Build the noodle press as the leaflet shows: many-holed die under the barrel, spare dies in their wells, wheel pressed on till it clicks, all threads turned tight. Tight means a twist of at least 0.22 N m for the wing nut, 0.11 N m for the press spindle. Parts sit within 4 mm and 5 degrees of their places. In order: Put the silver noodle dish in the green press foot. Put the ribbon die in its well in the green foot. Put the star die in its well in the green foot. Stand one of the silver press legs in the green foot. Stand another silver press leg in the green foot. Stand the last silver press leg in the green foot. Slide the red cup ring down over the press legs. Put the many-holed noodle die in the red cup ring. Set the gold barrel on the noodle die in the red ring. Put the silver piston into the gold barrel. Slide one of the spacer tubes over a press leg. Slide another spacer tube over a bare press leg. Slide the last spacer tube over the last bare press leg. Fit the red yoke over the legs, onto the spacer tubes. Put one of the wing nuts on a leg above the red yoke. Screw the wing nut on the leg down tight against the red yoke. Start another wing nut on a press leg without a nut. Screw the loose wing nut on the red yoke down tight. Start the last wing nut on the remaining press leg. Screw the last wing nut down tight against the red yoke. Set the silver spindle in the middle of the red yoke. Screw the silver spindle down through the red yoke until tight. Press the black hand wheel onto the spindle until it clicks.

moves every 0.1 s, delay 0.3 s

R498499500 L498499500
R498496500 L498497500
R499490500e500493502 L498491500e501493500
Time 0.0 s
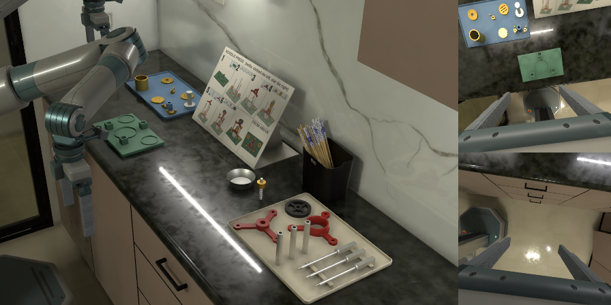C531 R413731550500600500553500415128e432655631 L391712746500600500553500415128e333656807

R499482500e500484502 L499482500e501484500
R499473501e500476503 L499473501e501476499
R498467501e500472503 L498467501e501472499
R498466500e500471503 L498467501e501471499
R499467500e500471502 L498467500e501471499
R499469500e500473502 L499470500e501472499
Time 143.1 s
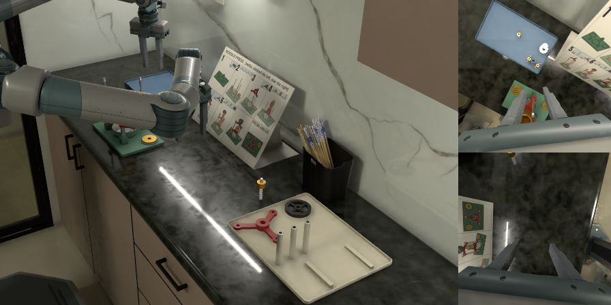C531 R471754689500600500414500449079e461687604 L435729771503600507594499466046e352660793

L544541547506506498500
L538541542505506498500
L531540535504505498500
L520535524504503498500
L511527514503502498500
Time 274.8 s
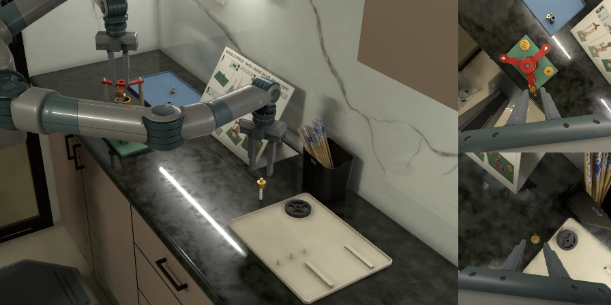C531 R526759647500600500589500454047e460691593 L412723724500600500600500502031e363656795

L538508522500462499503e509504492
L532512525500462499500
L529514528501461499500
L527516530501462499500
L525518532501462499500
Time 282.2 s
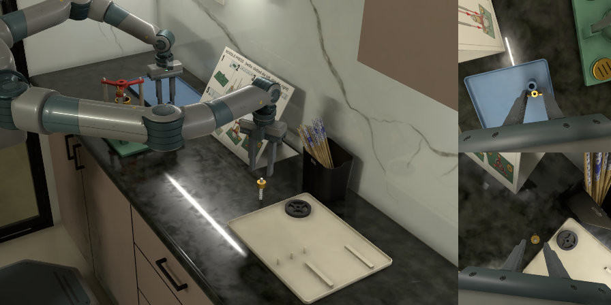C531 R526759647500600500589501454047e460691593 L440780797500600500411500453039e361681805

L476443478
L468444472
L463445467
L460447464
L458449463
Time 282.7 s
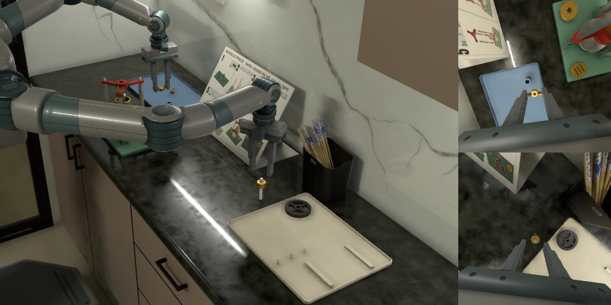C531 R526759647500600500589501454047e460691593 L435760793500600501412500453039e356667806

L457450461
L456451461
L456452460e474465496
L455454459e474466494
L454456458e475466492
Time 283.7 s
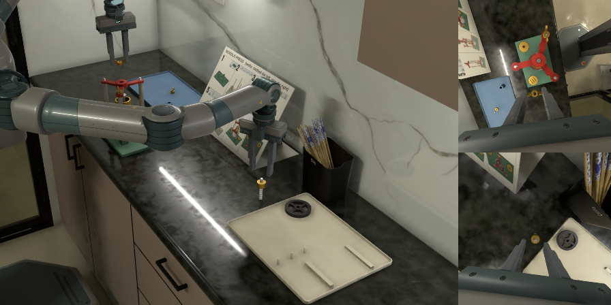C531 R526759647499600500589501454047e460691593 L402721762500600501412501453039e332636805

L485504487
L493508494
L497508498499500500500
hold
L498503500
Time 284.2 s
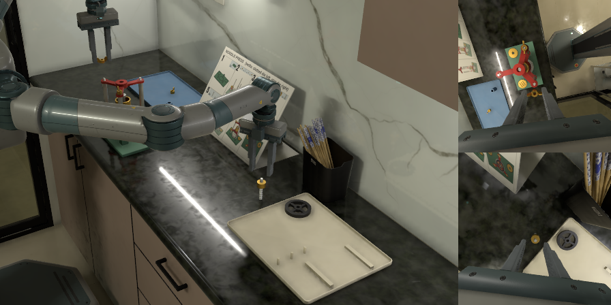C531 R526759647500600500589501454047e460691593 L391716751500600501411500453039e326629802

hold
hold
hold
hold
hold
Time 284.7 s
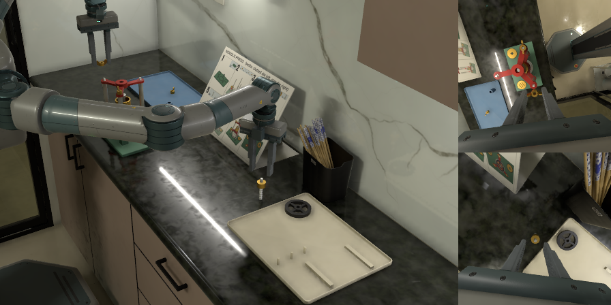C531 R526759647500600500589501454047e460691593 L391718751500600500412500453039e327630803

L499505500
L500513500
L501524499
L502531499
L501530499
L500523499
L499513500
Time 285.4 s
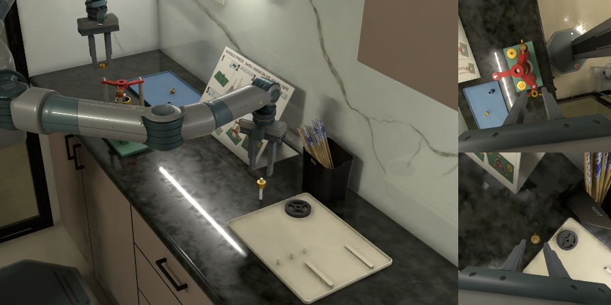C531 R526759647500600500589501454047e460691593 L391721751500600500411500454039e328631803

L498506500
hold
hold
hold
L499500501500503500500
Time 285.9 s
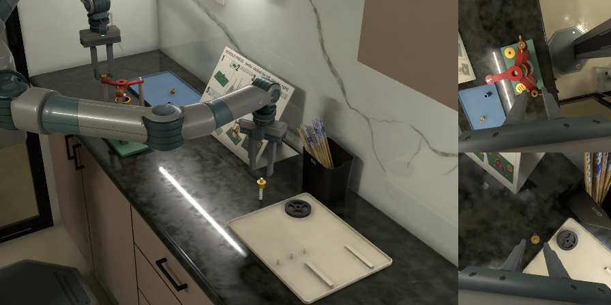C531 R526759647500600500589501454047e460691593 L392730750500600500411499453039e332635804

L498501500500516500500
L498501500500531500500
L498501500500543500500
L499501500500549500500
L499501501500551500500
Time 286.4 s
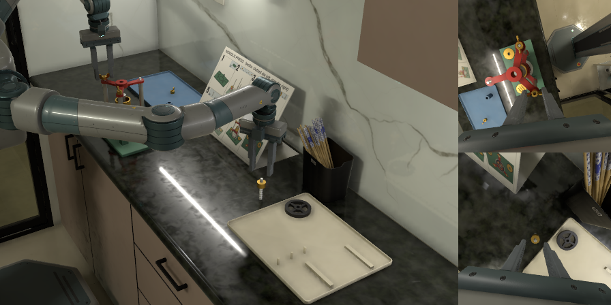C531 R526759647500600500589501454047e460691593 L392731750500600500408500461039e332635805

L499501501500551500500
L498501500500551500500
L498500500500551500500
L498500500500551500500
L499501500500551500500
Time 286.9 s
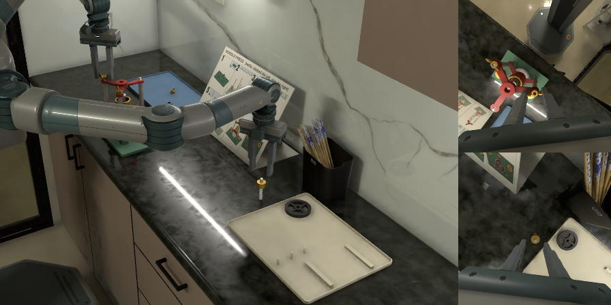C531 R526759647500600500589501454047e460691593 L392731750500600500404500527039e333642808

L499501500500551500500
L499500501500551500500
L499500501500551500500
L498500501500551500500
L498501500500551500500
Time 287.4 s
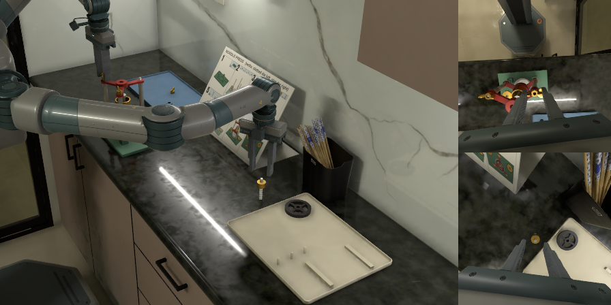C531 R526759647500600500589501454047e460691593 L392731750500600500444500583039e335649811

L498501500500551500500
L499501500500551500500
L499500501500551500500
L499500501500551500500
L499501500500551500500
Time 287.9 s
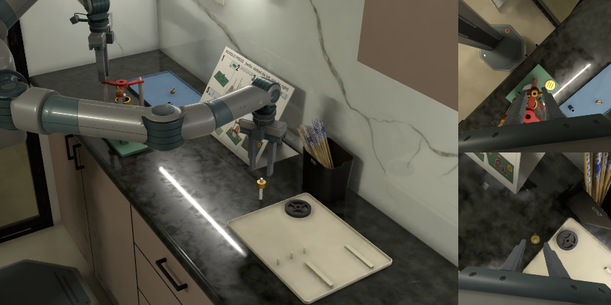C531 R526759647500600500589501454047e460691593 L392731750500600500512500599039e336656814

L499501500501551500500
L499500500501551500500
L499500500500551500500
L499501500500550500500
L499501500500539500500
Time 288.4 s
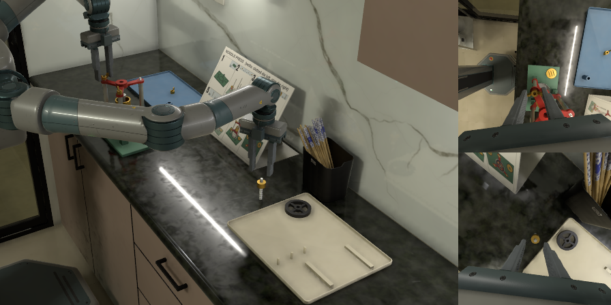C531 R526759647500600500589501454047e460691593 L392731750500600500574500567039e337662815

L498501500500524500500
hold
hold
hold
hold
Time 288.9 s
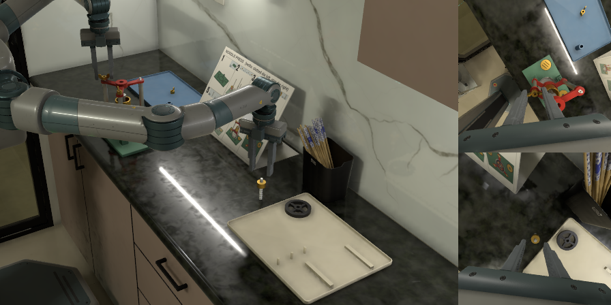C531 R526759647500600500589501454047e460691593 L392731750499600500598500518039e339667816

L499499500
hold
hold
hold
L498499500500500500511
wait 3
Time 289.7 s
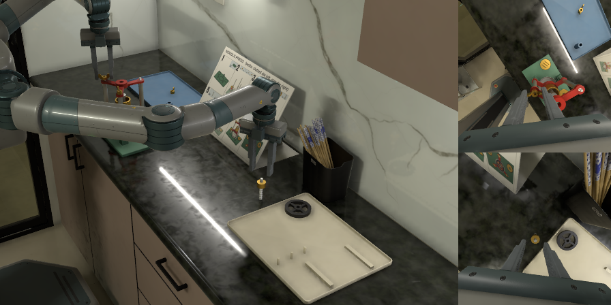C531 R526759647500600500589501454047e460691593 L392731750499600500599501517040e339667816

L499500501500496499500
L499500501500478499500
L499501501500457499500
L498500500500441500500e497488498
L498500500500433500500
L498499500500431500500
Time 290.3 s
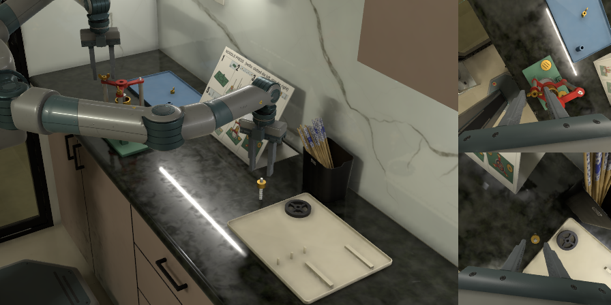C531 R526759647500600500589501454047e460691593 L392731750500600500597500523050e339667816

L499499500500430499500
L499499500500430499500e498484495
L499499500500437500460
L498499500500475500460
L498500500500519500460
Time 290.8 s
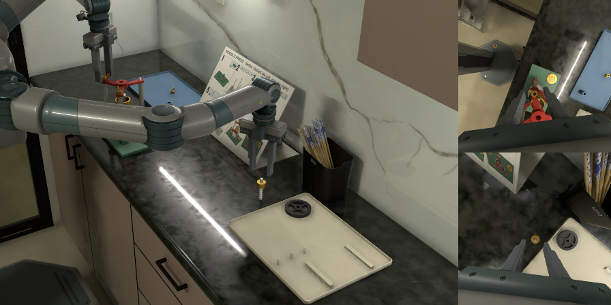C531 R526759647500600500589501454047e460691593 L392731750500600500535500594050e337661815

L498500500500555500500e504514503
L499500500500570500500
L499500501500575500500
L499500500500576500500e505520504
L499500501500577500500
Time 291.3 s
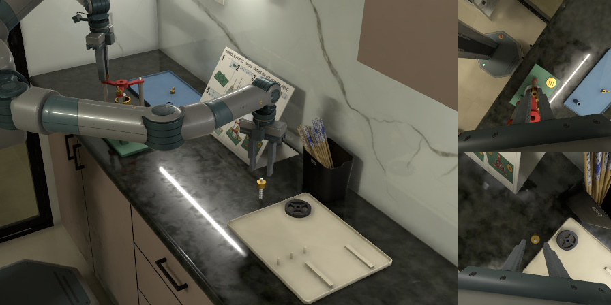C531 R526759647500600500589501454047e460691593 L392731750500600500532500595017e337660815

L498500500500577500500e505517502
L498500500500577500500
L498500500500576501500
L499500500500576501500e506516501
L499500501500577501500
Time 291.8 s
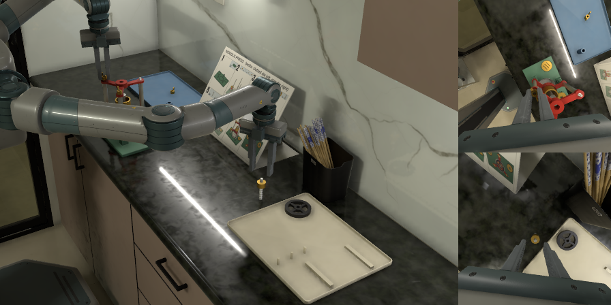C531 R526759647500600500589501454047e460691593 L392731750500600501598500517016e339667816

L499500501500577501500
L499500501500577500500e504516501
L499500500500559500500e501503500
L499500500500515500500e497487499
L499500500500470500533
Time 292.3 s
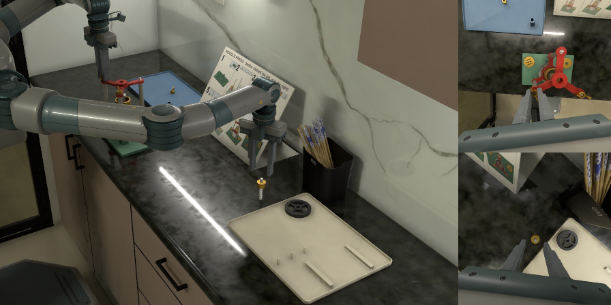C531 R526759647500600500589501454047e460691593 L392731750500600501563501422016e341673817

L498500500500440500500e495480498
L498499501500428500500
L498499501500425500500
L499499500500424499500e496484498
L498499500500424499500
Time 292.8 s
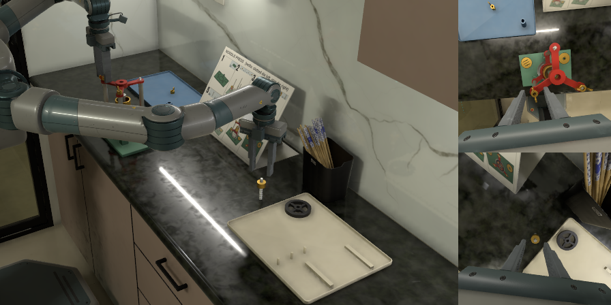C531 R526759647500600500589501454047e460691593 L392731750499600501567501426049e340670816

L499499500500424499500
L498499500500424500500e497484496
L499499500500423500500
L499499500500423499500
L499499500500423499500e496482495
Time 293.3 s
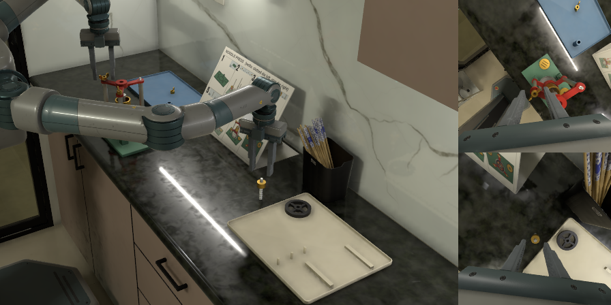C531 R526759647500600500589501454047e460691593 L392731750500600500598500522049e338663816

L498499501500424499500
L498499501500424500500
L498499500500439500500
L499499500500461500500
hold
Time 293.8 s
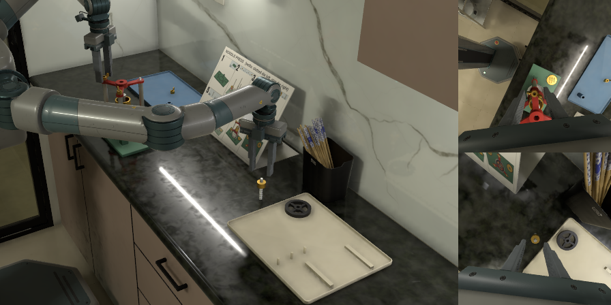C531 R526759647500600500589501454047e460691593 L392731750500600500527500596049e336656814

hold
hold
hold
L498499500500524500460e502504501
L498500500500548500460
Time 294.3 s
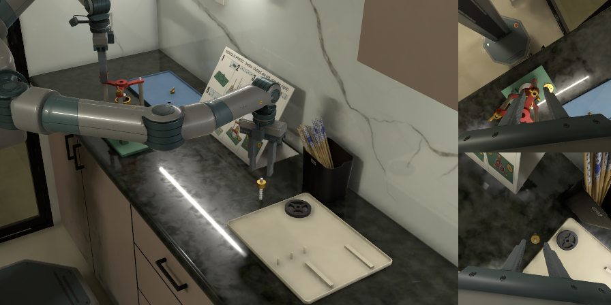C531 R526759647500600500589501454047e460691593 L392731750499600500483500599049e336653813

L498500500500567500460
L499500501500574500483e505519505
L499500501500576500500
L499500501500576500500
L499500500500576500500e505519504
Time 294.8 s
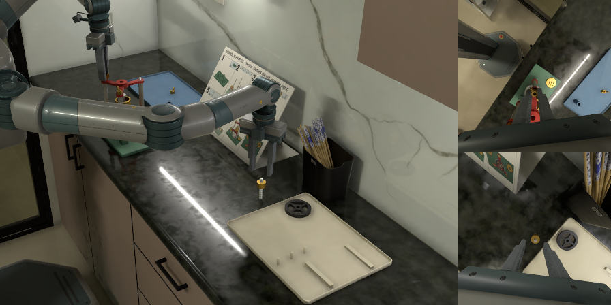C531 R526759647500600500589501454047e460691593 L392731750499600500532500595016e336655813

L499500500500576500500
L499500500500577500500
L499500500500577500500e505518503
L499500500500577500500
L498500500500576501500
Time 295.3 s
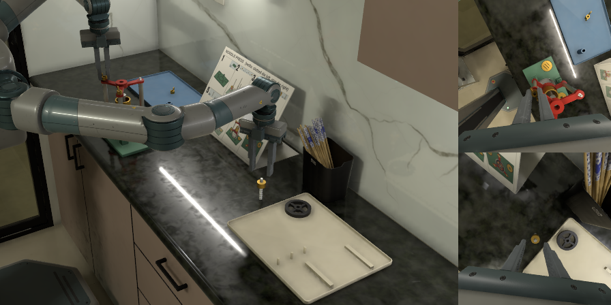C531 R526759647500600500589501454047e460691593 L392731750500600501598500518016e338662815

L498500500500576501500e505516502
L498500500500577501500
L499500501500559500500
L499500501500515500500
L499500501500471500533e499494499
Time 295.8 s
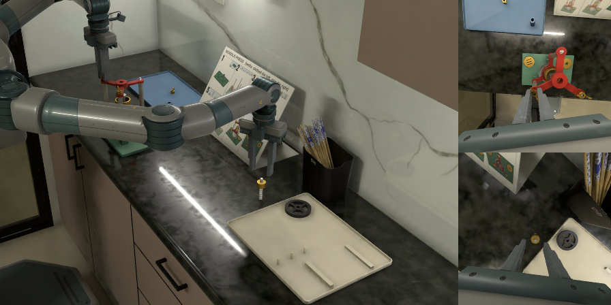C531 R526759647500600500589501454047e460691593 L392731750500600501563501422016e340669816

L498500500500441500500
L498500500500428500500
L498499500500424500500e497484497
L499499500500424499500
L499499500500424499500
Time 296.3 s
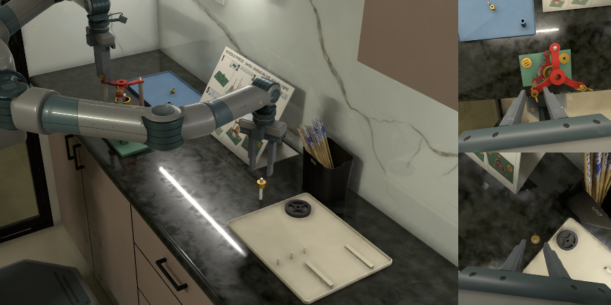C531 R526759647500600500589501454047e460691593 L392731750499600500567501425049e340670817

L498499500500424499500e496484497
L498499501500423500500
L498499501500423500500
L499499500500423500500e497483495
L499499500500424499500
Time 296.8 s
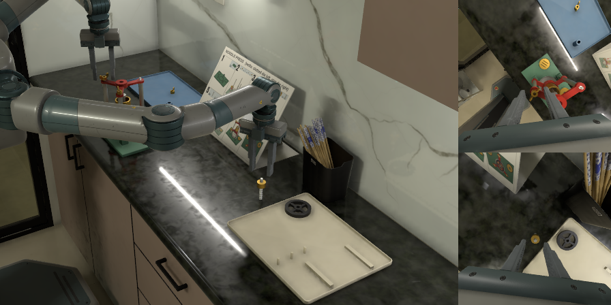C531 R526759647500600500589501454047e460691593 L392731750500600500598500522049e338663816

L499499500501424499500
L498499500501424499460e497482494
L499499500500453500460
L498499501500499500464
L498500500499541500500e503513504
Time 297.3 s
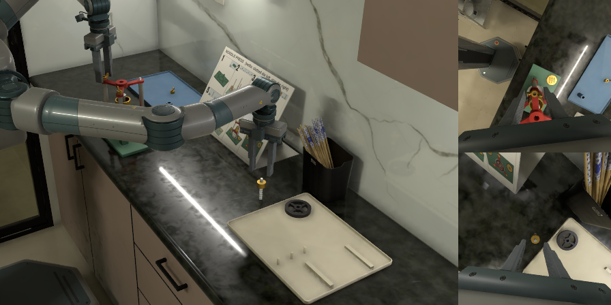C531 R526759647500600500589501454047e460691593 L392731750500600500528500596048e336656814

L498500500499565500500
L499500500500574500500e505518505
L499500500500576500500
L499500500500576500500
L499500501499576500500e504519504
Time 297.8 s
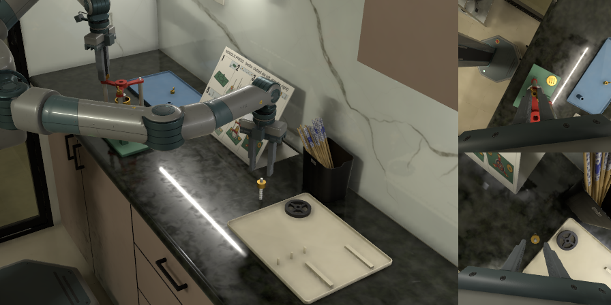C531 R526759647500600500589501454047e460691593 L392731750500600500544500590016e336656814

L499500501499577501500
L499500501500577501500
L499500501500577500500e505518503
L499500501500576500500
L499500501500576500500
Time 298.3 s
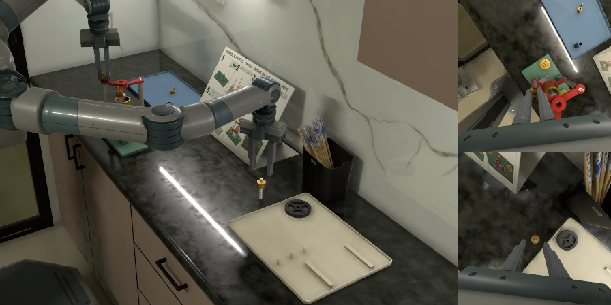C531 R526759647500600500589501454047e460691593 L392731750500600500600500505016e338663816

L499500501500576500500e505516501
L499500501500574500500
L499500500500555500500
L499500500500532500500
hold
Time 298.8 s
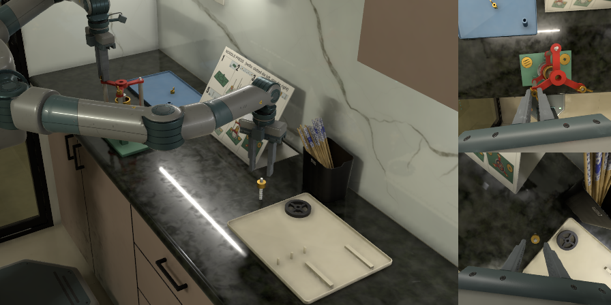C531 R526759647500600500589501454047e460691593 L392731750500600500553500415016e340670817

hold
hold
hold
L499499500500477500533
L499499500500453500500e499490498
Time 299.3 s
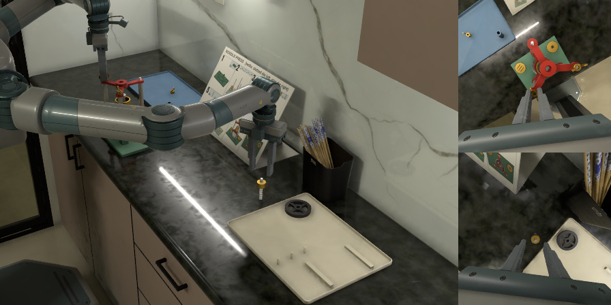C531 R526759647500600500589501454047e460691593 L392731750500600500517500401016e340673817

L499499501500434500500
L498499501500426500500
L498499501500424500500e496485498
L498499500500424499500
L499499500501424499500
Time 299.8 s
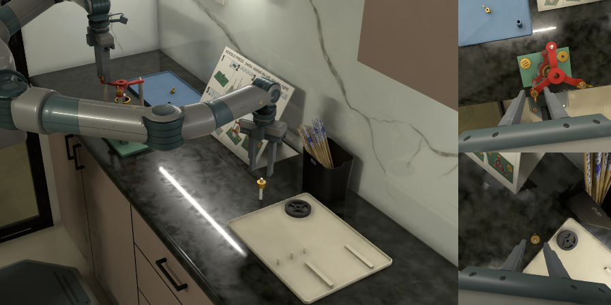C531 R526759647500600500589501454047e460691593 L392731750499600500562500421049e340670817

L499499500500424499500e497484496
L498500500500423500500
L498499500500423500500
L498499500500423500500e497484496
L499499500500424499500
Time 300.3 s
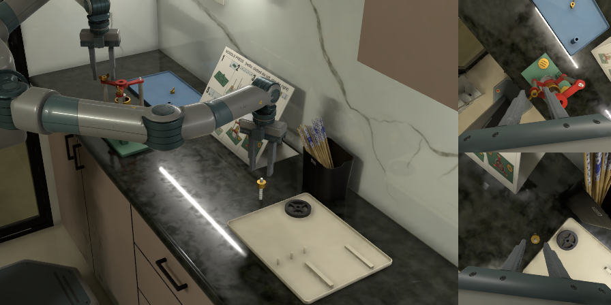C531 R526759647500600500589501454047e460691593 L392731750500600501599500516049e338664816

L499499500500424499500
L498499500500424499500e496482494
L498499501500441500460
L499499501500485500460
L499499500500529500472
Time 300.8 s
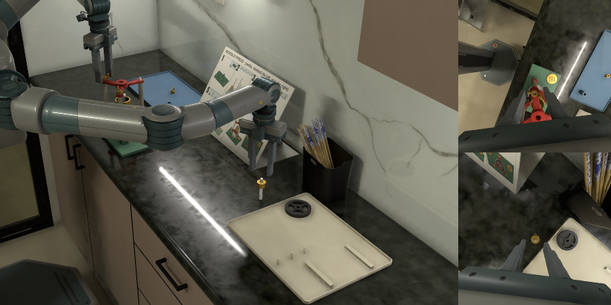C531 R526759647500600500589501454047e460691593 L392732750499600500534500594049e337657814

L499500500500560500500e505516504
L499500500500572500500
L498500501500576500500
L498500501500576500500e504519505
L498500501499576500500
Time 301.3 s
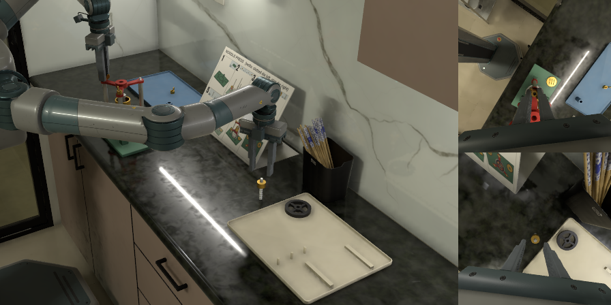C531 R526759647500600500589501454047e460691593 L392731750499600500538500592016e336656814

L499500500500576500500
L499500500500577500500e506518503
L499500500500577500500
L499500500500577501500
L499500500500576501500e505516502
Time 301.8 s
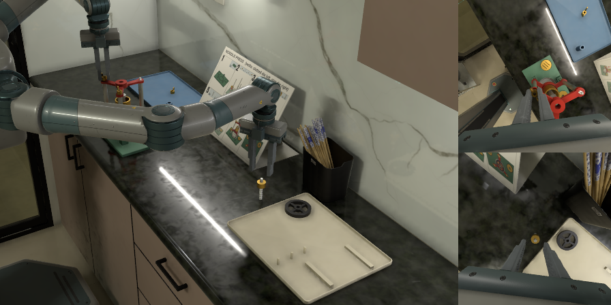C531 R526759647500600500589501454047e460691593 L392732750500600500599500511016e338663816

L499500500500576501500
L498500500500576500500
L498500500500547500500
L498499500500501500500e500502501
L499499500500459500533e498490499
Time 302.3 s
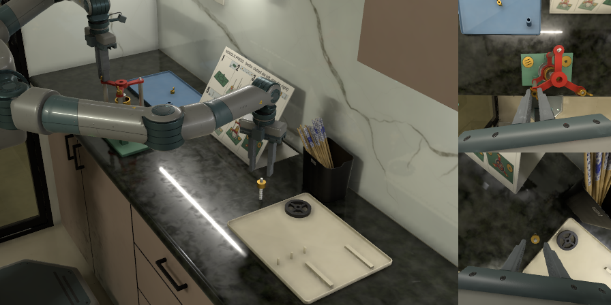C531 R526759647500600500589501454047e460691593 L392732750500600500558501418016e340670817

L499499500500435500500
L499499501500427500500
L499499501500424500500e496485498
L498499501500424499500
L498500500500424499500
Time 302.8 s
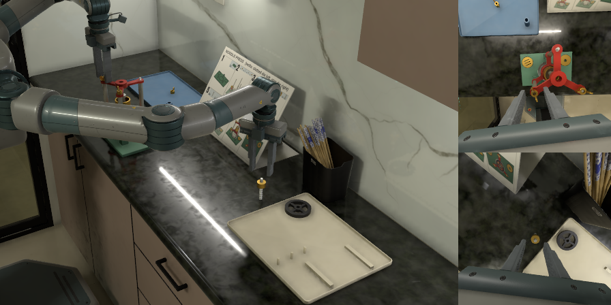C531 R526759647500600500589501454047e460691593 L392732750500600501571501430049e340670816

L498499500500424499500e496484497
L499499500500423500500
L499499500500423500500
L499499500500423500500e497483496
L498499500500424499500
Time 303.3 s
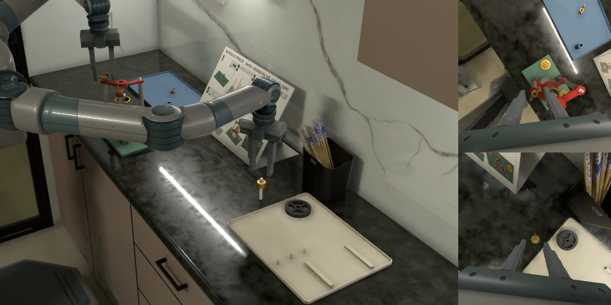C531 R526759647500600500589501454047e460691593 L392732750500600500596500528049e338664816

L498499500501424499500
L498500500501427499500e498483494
L499499500500445500500
L499499501500468500500
hold
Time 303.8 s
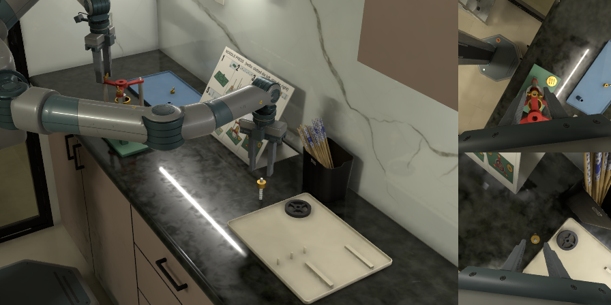C531 R526759647500600500589501454047e460691593 L392732750500600500521500598049e337656814

hold
hold
hold
L498500500500524500460
L498500500500548500460e503513504
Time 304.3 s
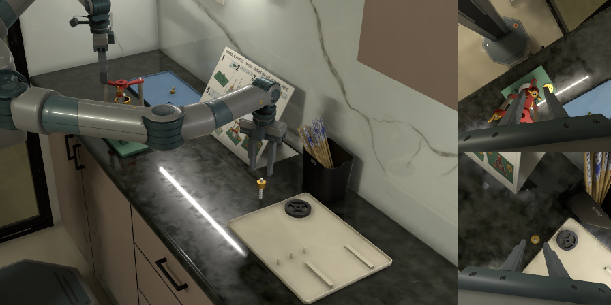C531 R526759647500600500589501454047e460691593 L392732750499600500483499599049e336653813

L498500500499567500460
L498500500499573500481
L499500500499575500500e504519505
L499500500500576500500
L499500500500577500500
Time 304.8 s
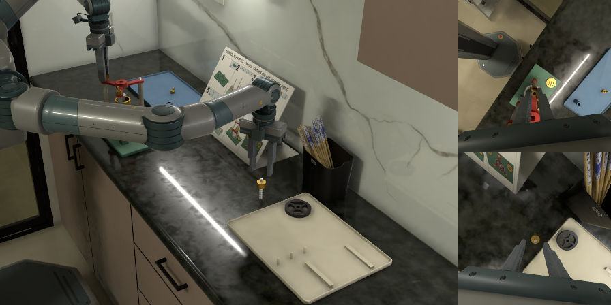C531 R526759647500600500589501454047e460691593 L392732750499600501533500595016e337656814

L499500501499577500500e505518503
L499500501499577500500
L498500501499576500500
L499500501500576500500
L499500501500576500500e506517501
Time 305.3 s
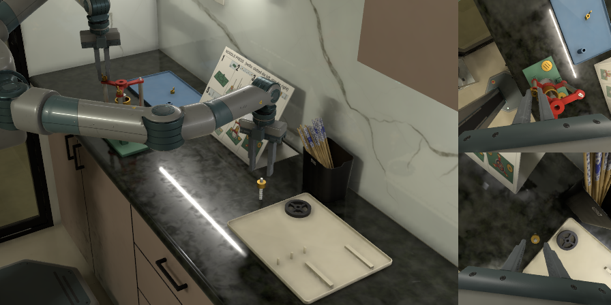C531 R526759647500600500589501454047e460691593 L392732750500600500598500517016e338663815

L499500501500577500500
L499500501500577500500
L499500500500559500500
L499499500500515500500e502502499
L499499500500471500533
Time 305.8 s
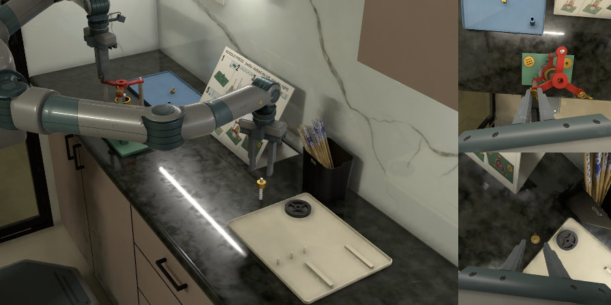C531 R526759647500600500589501454047e460691593 L392732750500600500563500422016e339670817

L499499500500440500500
L499499500500428500500e498485497
L499499500500425500500
L499499500500424500500
L498500501500424500500e497483496
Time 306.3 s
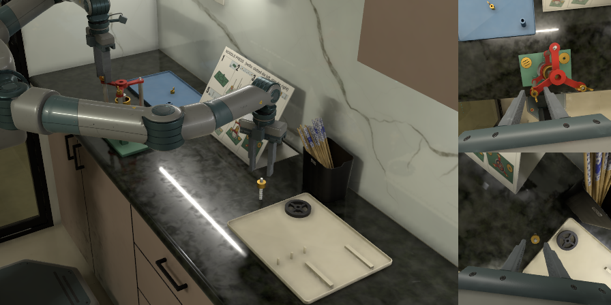C531 R526759647500600500589501454047e460691593 L392732750500600500567500426049e340671817

L498499500500423500500
L498499501501423500500
L498499500501423499500
L499499500501424499500e497484496
L499499500500424499500
